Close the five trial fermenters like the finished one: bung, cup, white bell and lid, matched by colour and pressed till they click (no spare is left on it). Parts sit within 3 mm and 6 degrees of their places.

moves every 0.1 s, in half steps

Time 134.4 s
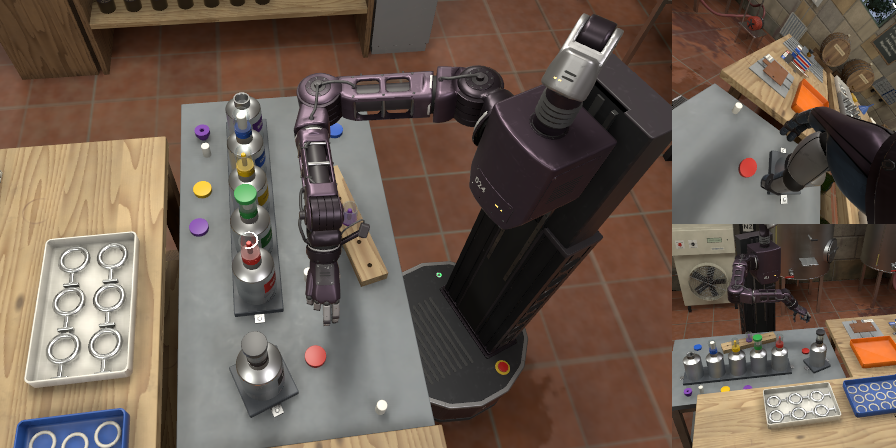C557 R507754368500600500503500400057t513504604i520575605m505574605r492534556l482533550e499705457

R571546421498506501500
R568550422498506501500e515534414
R565552421500506500500
R561556421500506500500
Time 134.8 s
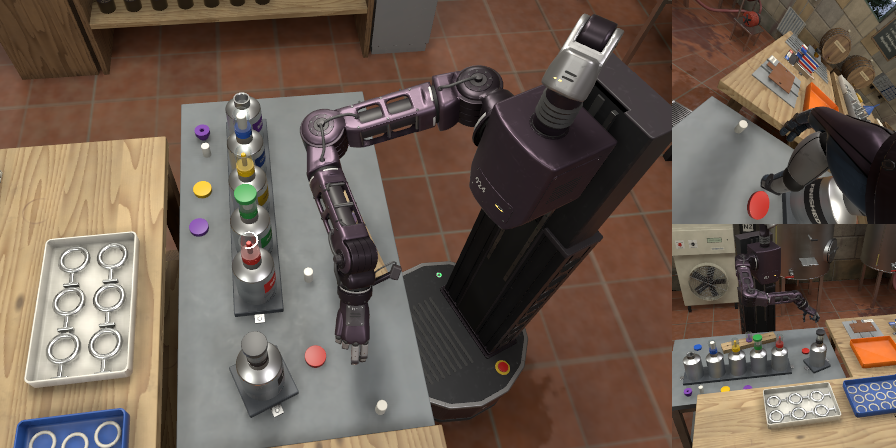C557 R521764352500600500499500400057t513504604i520575605m505574605r492534556l482533550e502712439

R556562421498506501500
R552566423498504501500
R545568431498504501500
R536570444
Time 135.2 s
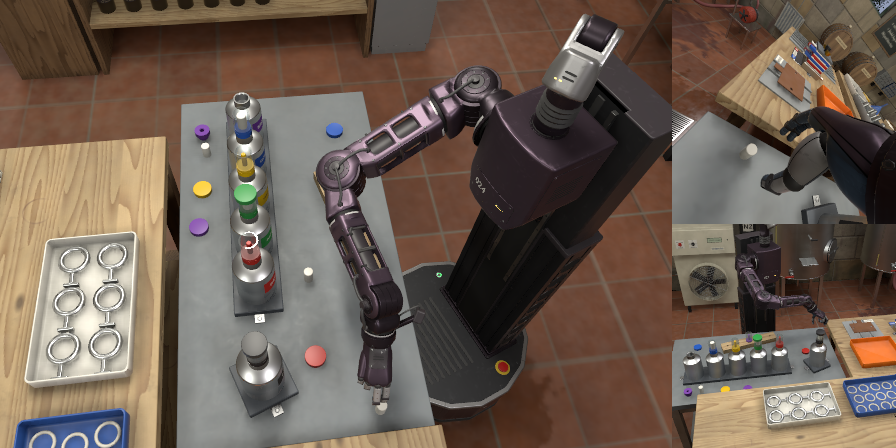C557 R531777336500600500496500400057t513504604i520575605m505574605r492534556l482533550e511722423

R522562461500504500500
R510548480
R505530491
hold
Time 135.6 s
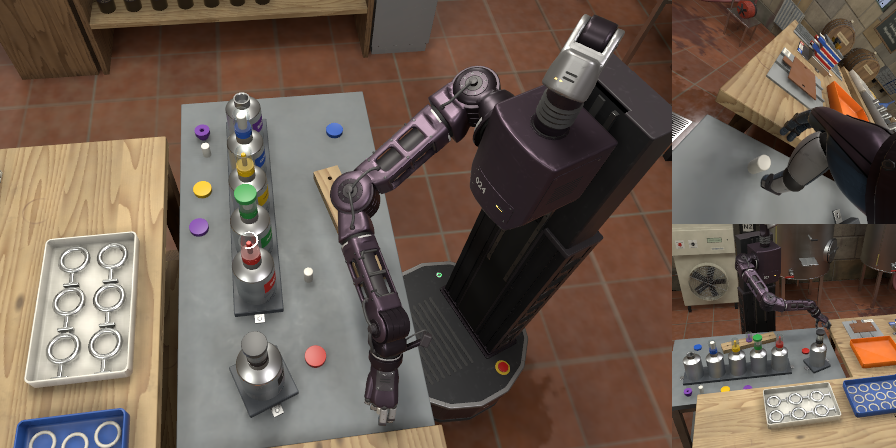C557 R534788331501600500494500400057t513504604i520575605m505574605r492534556l482533550e517729417

hold
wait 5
R500500500
hold
R501500502
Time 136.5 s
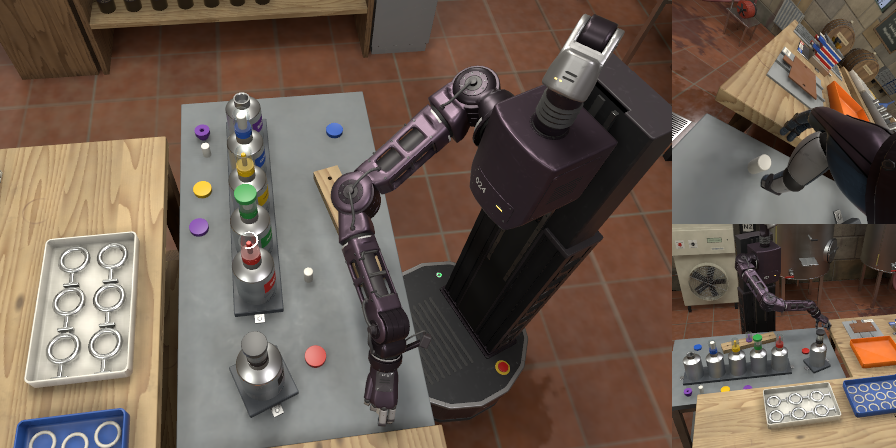C557 R534788331501600500494500400057t513504604i520575605m505574605r492534556l482533550e518729417

hold
hold
hold
R500524500t500507500i500494500m501495500e505506497
